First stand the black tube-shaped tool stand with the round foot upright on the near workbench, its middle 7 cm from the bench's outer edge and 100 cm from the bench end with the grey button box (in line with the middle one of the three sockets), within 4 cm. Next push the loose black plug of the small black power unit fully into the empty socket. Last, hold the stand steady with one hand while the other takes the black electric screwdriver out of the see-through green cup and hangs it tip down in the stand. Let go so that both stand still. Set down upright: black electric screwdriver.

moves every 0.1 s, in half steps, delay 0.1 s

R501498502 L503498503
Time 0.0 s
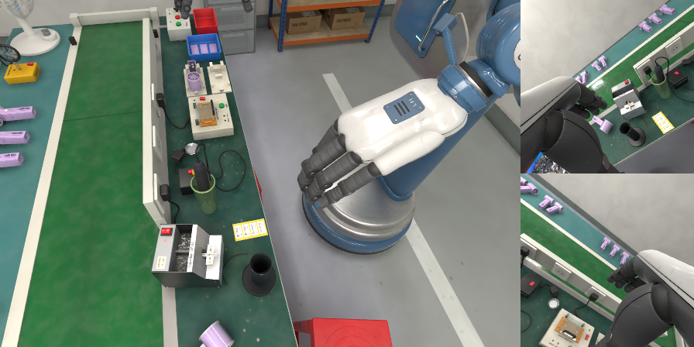C556 R475598442500600500402500479136t521485675i530648677m506649678r482650673l460647646e512575556 L543608324500600500598500521136t521515675i530352677m506351678r482350673l460353646e658600280

R501502502 L503502503
R503510503e499514498 L503510503e496510499
R503522503e499528498 L503520503e496522499
R501532502e499538496 L501532502e496534499
R501540502e499544498 L502542501e498542501
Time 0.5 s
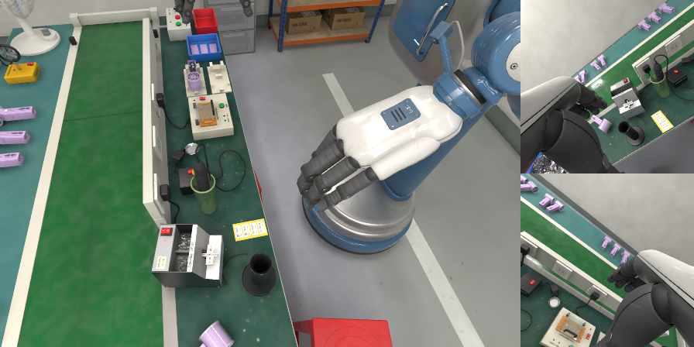C556 R475602442500600500402500479136t521485675i530648677m506649678r482650673l460647646e512578556 L544611324500600500598500521136t521515675i530352677m506351678r482350673l460353646e658603280

R501552502e500550500 L504552501e501550502
R501546502e500546500 L503544503e499544502
R503536503e499540498 L503534503e498534499
R503530503e499536498 L503530503e497530497
R503538503e499542498 L503538503e496538499
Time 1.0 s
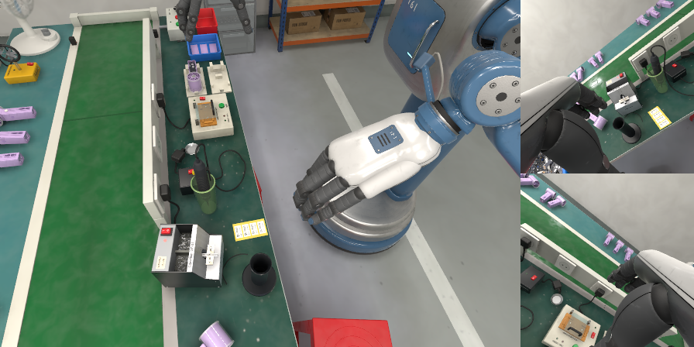C556 R475614442500600500402500479136t521485675i530648677m506649678r482650673l460647646e512590556 L544624324500600500598500521136t521515675i530352677m506351678r482350673l460353646e658615280

R501538502e499544498 L501538502e496538499
R501538502e499544498 L501538502e498538499
R501536502e499540498 L504534501e498536499
R501538502e499540498 L503536503e498538499
R501534502e499540498 L503534503e496536499
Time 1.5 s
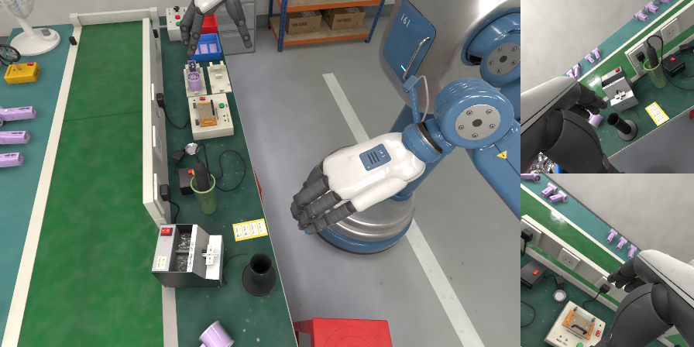C556 R475625442500600500402500479136t521485675i530648677m506649678r482650673l460647646e512600556 L544634324500600500598500521136t521515675i530352677m506351678r482350673l460353646e658626280

R501534502e499542498 L501534502e496536499
R501534502e499540498 L502534501e498534499
R503534503e499538498 L502534501e498534499
R503534503e499538498 L503534503e498534499
R501532502e499536498 L503532503e496532499
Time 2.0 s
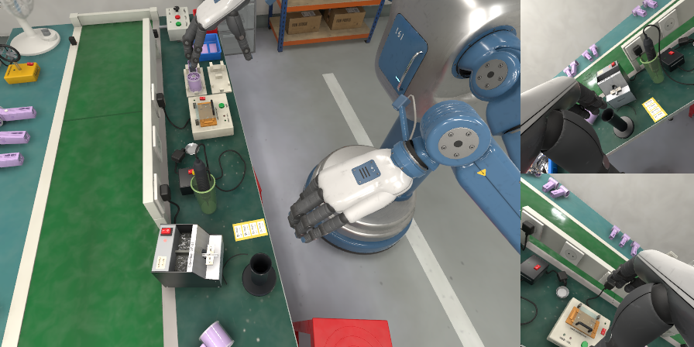C556 R475635442500600500402500479136t521485675i530648677m506649678r482650673l460647646e512611556 L544645324500600500598500521136t521515675i530352677m506351678r482350673l460353646e658636280

R501534502e499538498 L503532503e496534499
R501530502e499538498 L501530502e497532497
R501520502e499532496 L501520502e495522496
L504506501
hold
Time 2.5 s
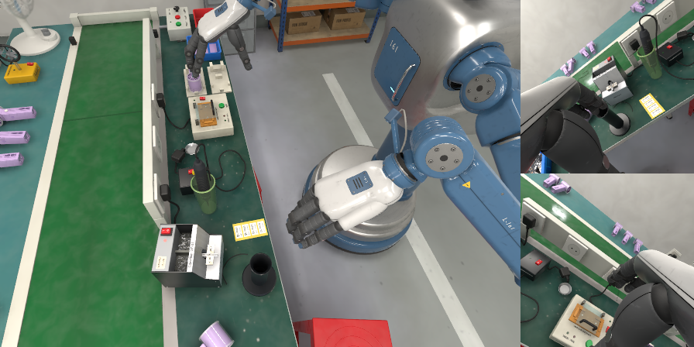C556 R475643442500600500402500479136t521485675i530648677m506649678r482650673l460647646e512620556 L543652324500600500598500521136t521515675i530352677m506351678r482350673l460353646e658645280

R503498503
hold
L501500502
hold
Ri499500500m500495500
Ri496500500m500466495r500478502l501493503
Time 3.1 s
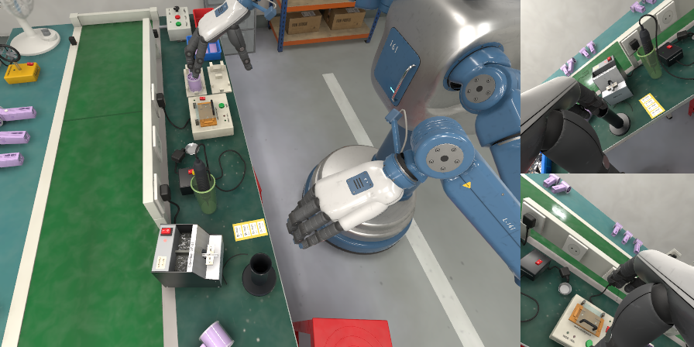C556 R475643442500600500402500479136t521485675i530648677m506649678r482650673l460647646e512620556 L544653324500600500598500521136t521515675i530352677m506351678r482350673l460353646e658645280

Ri494500500m501428470r501439488l503462509
Ri493500499m502429443r503413448l509419487
Rm503457441r503437426l509419447
Rm502485466r502475440l505455435
Rm501496488l501492456
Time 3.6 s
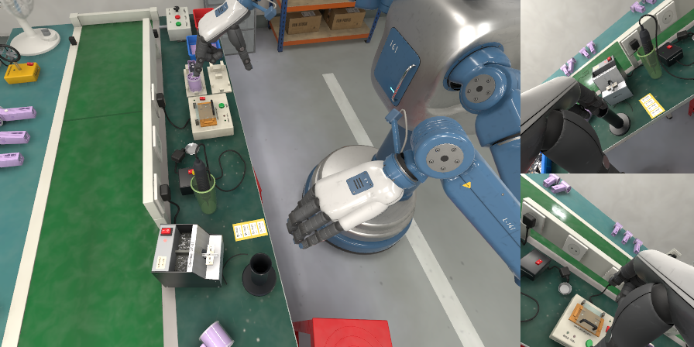C556 R475643442500600500402500479100t521484675i522644678m508567622r485559622l469562630e512620556 L544652324500600500598500521136t521515675i530352677m506351678r482350673l460353646e658645280

Rm500498493r501500493
Rt500501500i500501500r501501498l501502495 L502498501t500499500i500501500m500501500r500501500l500501500
R501504496498506501500t500504501i500497500 L495504488509498505500t500496501i500504501m500505500r500505500l500503502
R501512488494512500500t500507501i500494500 L488512470521494508500t500493501i500507501m500508500r500508500l500505503
R499524475492520500500t500509501i500491500 L480524447532490513500t500491501i500509501m500510500r500510500l500507504
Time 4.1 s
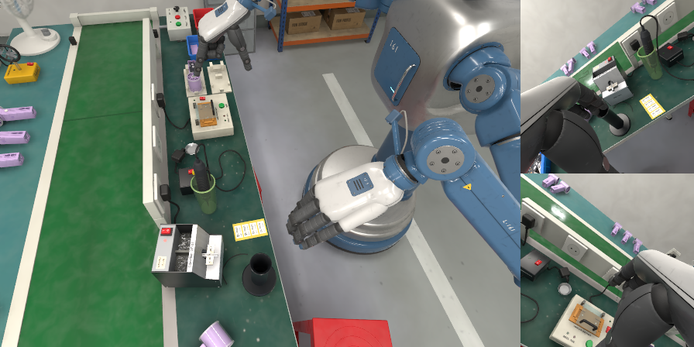C556 R475643442500600499402499481095t522486676i522642678m508562606r486557594l470555585e512621555 L543653323499600503598501522136t521514676i530354677m506353678r482352673l460354646e658648281

R493534465489528501500t500510501i500491500 L475528433541486518500t500490500i500510500m500510500r500510500l501506503
R488546455489532503500t500510500i500490500 L473534426545486517500t500490500i500510500m500510500r500510500l501506503
R478554452488534505500t500511500i500490500e488512447 L471534425545484517500t500490500i500510500m500510500r500510500l500507503
R466564449486536504500t500511500i500490500e488506445 L470534427547484519500t500489500i500510500m500511500r500510500l500509504
R458570449486534504500t500510500i500490500e490526439 L472536430546484521500t500489500i500510500m500511500r500511500l500509503
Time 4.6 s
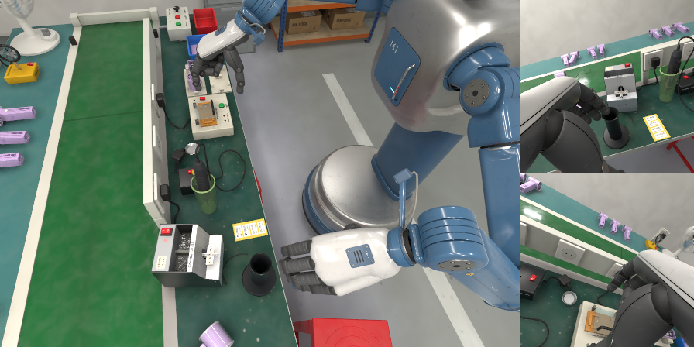C556 R473652432498600491400498503073t522500677i522628678m508562606r486557594l470556585e509625545 L536659309485592536595503532110t522500677i530368678m506368678r482367673l461364651e659677293

R452576447488532507500t500511500i500490500e491522435 L473540434544482521500t500489500i500510500m500511500r500511500l500509501
R446578448490532507500t500510500i500489500e492514431 L474542439544480521500t500489500i500510500m500510500r500511500l500509500
R441574450489530509500t500510500i500489500e495520430 L476546454544478523500t500493500i500503500m500502500r500505500l500506500
R441576452489528509500t500510500i500489500e499538429 L479554469541474524500t500502500m500501500r500501500l500501500
R443570457492524508500t500510500i500495500e502542432 L484556491535472524500t500501500i500502500m500503500r500502500l500502500
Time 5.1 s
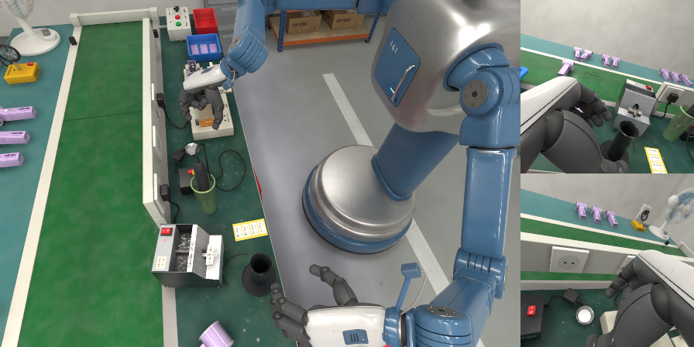C556 R458673417489598482406496535048t522517677i522611678m508562606r486557594l470556585e507630528 L526669292462563567588501548076t522482677i530385678m506385678r482384673l461380655e655699308

R448562463493520509500t500510500i500495500 L490558507531470523500t500499500i500501500m500501500l500503500
R458546472493516509500t500506499i500490499m500500498r499500499l500500499e503518445 L494548515526474520500t501478498i500511499m500504499l500503500
R474532482496512505500t499499500i499499500m500500499e501492461 L496534513518480516500t500499500i500501500m500501500l500501500
R486514492t499500500i499500500e500486479 L497516510510488509500t499500500i500501500l500501500
R496502501499502504500t500501500m500500501l501500500 Lt499508500i500497500
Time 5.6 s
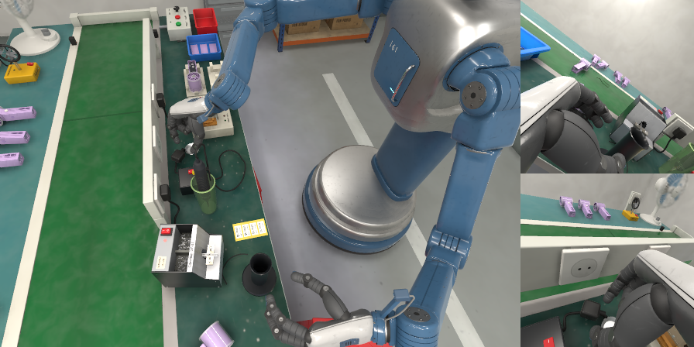C556 R444690406481596479415494552028t522531676i522598678m509562605r486557594l470556585e507635514 L521682290436532570574500568061t522471676i530391678m506387677r482387673l461384655e655720334

Rr500500501 Lt500503500m500501500
R502496501t500502500 L501496502500500500500
R500498500 L501498504t500499500i500501500r500501500l500502500
R494506500 L493502510501500502500t500496500i500504500m500504500r500504500l500504500
R485516502 L482506520503500503500t500494500i500503500m500501500
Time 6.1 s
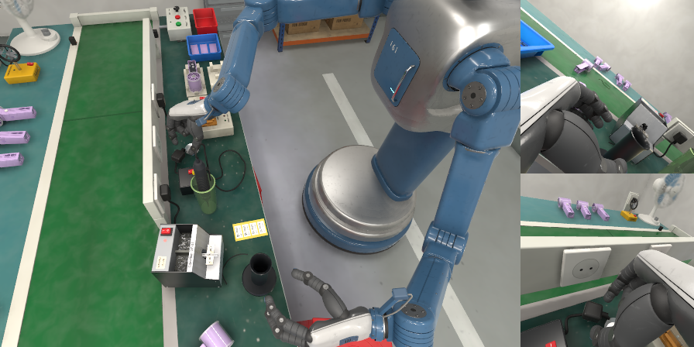C556 R443691405479595479416493554028t521531676i521601678m509561605r486557594l470556585e507634513 L521683291433528568571500570070t521479676i530388678m506388678r482387673l461384655e656721336

R479524502500502500500 L469510531505500505500t500500501i500501500r500501500l500501500
R475526501 L460514539507500506500t500499500i500501500m500501500r500501500
R479526500 L457516542506500508500t501488498i500507499m500505499
R487524503 L460516541506500508500t500499500i500501500m500502500
R496520501 L469512535505500505500l500501500
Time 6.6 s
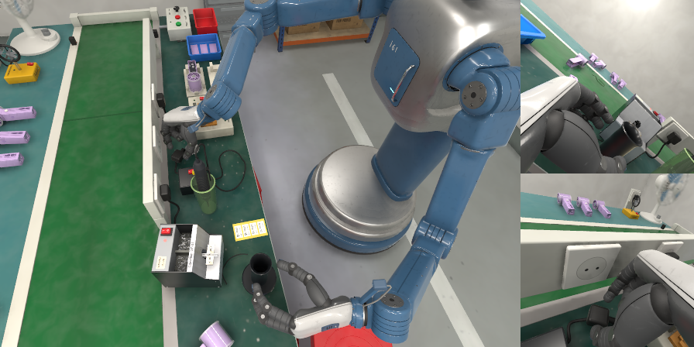C556 R437698405479596480416493555028t521532677i521601678m509561605r486557594l470556585e507637510 L512687299432521570572500570059t522472676i530393678m506391678r482391673l461388655e650725343

R500516500 L479508523503500503500
R502508501 L490502512
hold
L501496502
Rt500501500i500499500 Lt500498500i500501500m500501500r500501500l500502500
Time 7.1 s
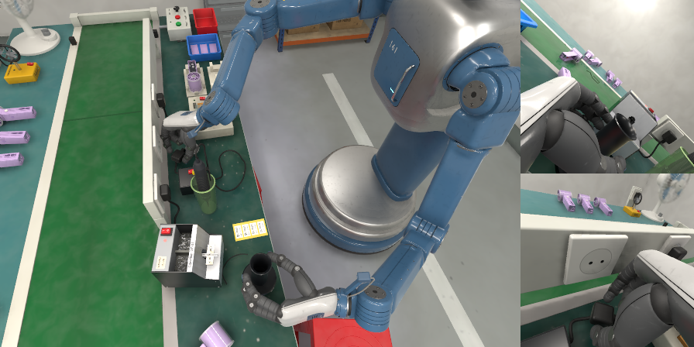C556 R436702405479596480417493555028t521532677i521601678m509561605r486557594l470556585e508639510 L507689304431517571572500570061t521475677i530392678m506392678r482391673l461389655e647727348

Rt500504500i500495500 Lt500495500i500504500m500504500r500505500l500505500
Rt500505500 Lt500495500i500505500m500505500l500506500
Rt500505500i500494500 Lt500495500i500505500m500505500r500505500l500506500
Rt500504500i500494500 Lt500496500i500505500m500505500r500505500l500506500
Rt500499500i500494500 Lt500496500i500505500m500505500r500505500l500505500
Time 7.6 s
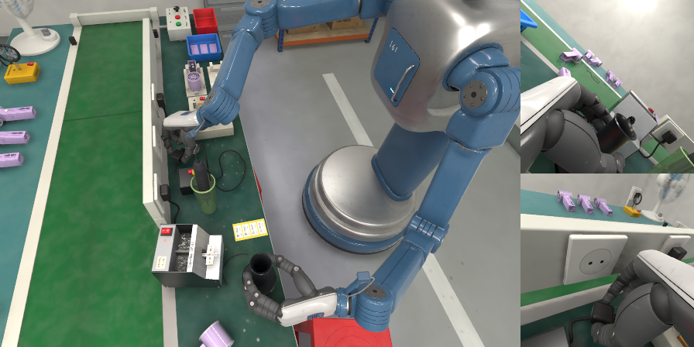C556 R436702405479596480417493555020t521537677i522595678m509561605r486557594l470556585e508639510 L507689304431517571572500570050t521469677i530398678m506397678r482397673l460396655e647727348

R499498502500502500500i500494500 Lt500496500i500505500m500505500r500505500l501505500
Rt500505499i500496499 Lt500495500i500505500m500505500r500505500l501505500
Rt502519496i502486496m500500497r500500497l500500497 Lt500495500i500505500m500505500r500505500l500505500
Rt503531491i504476491m500500495r500500496 Lt500496499i500501500m500501500r500505500
Rt503533490i504471489r500500496l501500496 Lt501484496i500507498m500503499r500502499
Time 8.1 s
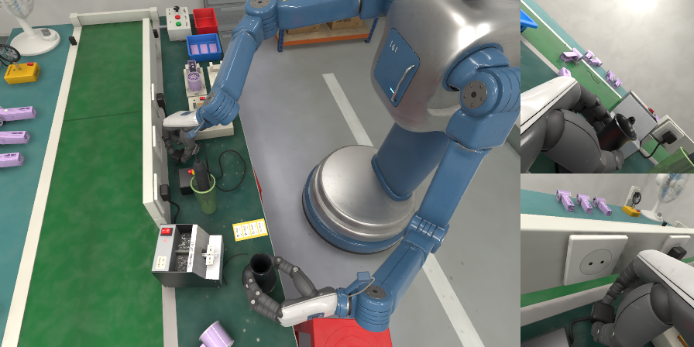C556 R435702405479596480417493555017t521538676i522591678m509562604r486557592l470556583e508639509 L507689304431517571572500570040t521465677i530404678m506404678r482404673l461404655e647727348

Rt503533489i504469488m500500495r500500496l501501496 Lt502472491i500513496m500506497r500504499
R503496503i505470489m500500496r500500496 L501496502t503467490i499515496m500508497r500505499
R505484504m500500496r500501496l501501497 L503482503502500501500i499515496r500504499
R509468505498500501500m500500496r500501496l500501497 L504466509t503468490i499516495m500509497r500505499l500501500
R512460503493502502500m500500496r500501496l500501497 L507460535
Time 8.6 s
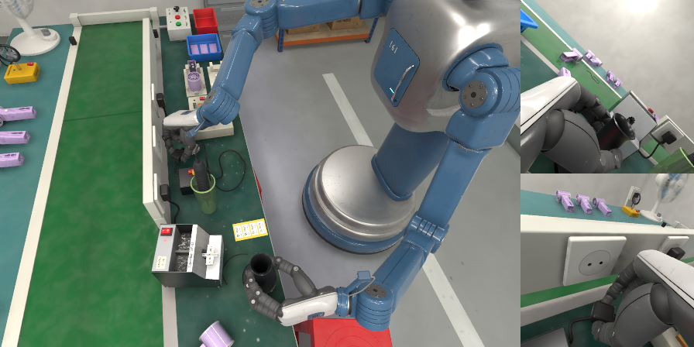C556 R436700405478595480417493555015t522539676i523590678m509562596r486557586l470557577e508639510 L507688305431517571571499570037t521462676i529405678m506404678r482403673l461405655e647727348

R514462502488506505500m500500496r500501496l500501497 L512462568
R510472501486510506500t503532490m500500496r500501497l500501497 L516478592e517520552
R507482498484510506500 L517488602
R505486495484510506500m500502498r499502498l500501498 L516496606
R505486495486512506500 L516496606e535516553
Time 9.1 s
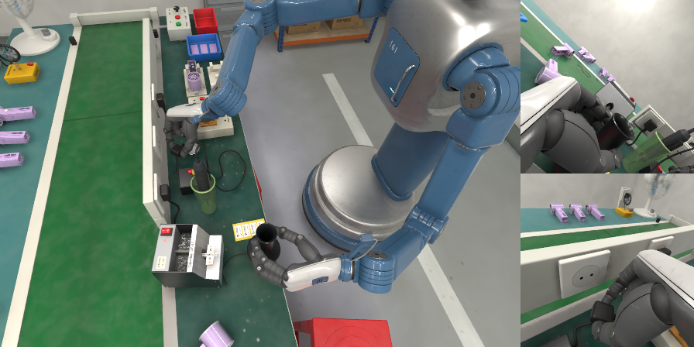C556 R438693404472592471421495561015t522539676i523590678m509562591r486558581l469559573e507638513 L510683322431517570571500570037t521462676i529405677m505404678r482403673l460406655e652730357

R505484495486512506500 L516496606e549506532
R508486494486512506500m500501499r500502499e498490493 L514494606e552502523
R506488493486512506500e498484491 L510496607500502500500t504469491i500517496r501506498e548500515
R506486493488512507500 L503498607e545496504
R506488493488512507500e499496487 L499500608e534496505
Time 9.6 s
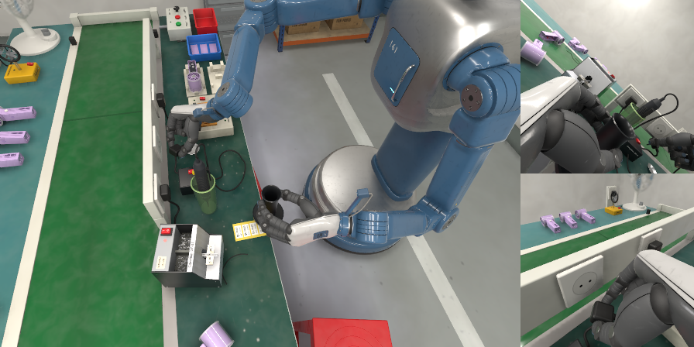C556 R438689401462584462429500571017t522539676i523590678m509564589r486561579l469560572e507637513 L514683354430517570571500571037t521462676i529405678m505404678r482404673l460406655e665733368

R507486491488514507500e498482485 L495500607e521500512
R507486491488514507500e499486481 L493500606e514500510
R507484491488514507500e500486479 L493500606e510500503
R505486491488514507500e499478475 L493502608e501504511
R505484489490514506500e502484471 L493500608e494504513
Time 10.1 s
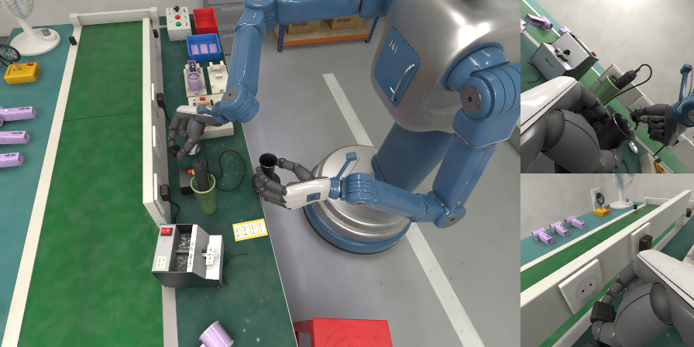C556 R439687398452577459438504578017t521539676i523590678m509564589r486561579l469560572e507634510 L512684380431517570571500570037t521462676i529405678m505404678r482404673l460406655e672732372

R507488490493512504500e501492473 L489500607e486504506
R504490493493510504500e502490480 L485500604e479504502
R502494499495506503500e501492488 L484500595e473506501
R502496501 L485500583e469506498
Rt505533490 L489498563498502499500e472504490
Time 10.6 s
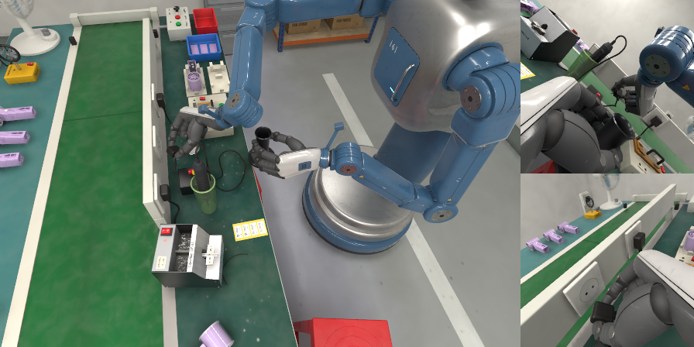C556 R439684396444572458446507584017t521539676i523590678m509564589r486561579l469560572e507629505 L509686410431516570571500570037t521462676i529405678m505404678r482404673l460406655e669734378

L493496542e476500481
L498496520e483498479
Le490500485
L502494501
hold
